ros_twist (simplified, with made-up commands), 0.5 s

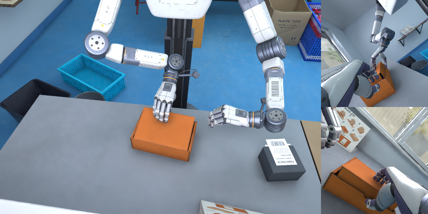R 453 0 856, 36 -5 -93, 92 -12 36, 61, tips 16 11 124, 21 86 125, 4 88 125, -13 85 121, -27 86 109. L 475 191 880, -9 -64 -77, 10 76 -64, 11, tips 14 -33 124, 22 -59 126, 4 -59 125, -13 -57 122, -29 -60 109. Base. Camera 1093 75 1608, -67 -11 -74, -14 99 -1

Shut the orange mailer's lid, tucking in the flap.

right_twist: {linear: {x: -0.029, y: 0.005, z: -0.013}, angular: {x: 0.08, y: 0.63, z: 0.00}}
right_gripper: {position: 0.078}
right_thumb: {thumb_x: -0.001, thumb_y: -0.018, thumb_z: 0.000}
right_index: {index_x: 0.001, index_y: 0.019, index_z: 0.000}
right_middle: {middle_x: 0.000, middle_y: 0.019, middle_z: 0.001}
right_ring: {ring_x: 0.000, ring_y: 0.016, ring_z: 0.000}
right_little: {little_x: 0.001, little_y: 0.015, little_z: -0.002}
left_twist: {linear: {x: -0.005, y: 0.049, z: 0.040}, angular: {x: 0.00, y: 0.00, z: 0.00}}
left_gripper: {position: 0.022}
left_thumb: {thumb_x: 0.001, thumb_y: 0.003, thumb_z: 0.000}
left_index: {index_x: 0.000, index_y: -0.007, index_z: -0.001}
left_middle: {middle_x: 0.000, middle_y: -0.004, middle_z: 0.000}
left_ring: {ring_x: 0.000, ring_y: -0.008, ring_z: 0.000}
left_little: {little_x: 0.002, little_y: -0.008, little_z: 0.000}
cmd_vel: {linear: {x: 0.000, y: 0.000}, angular: {z: 0.000}}
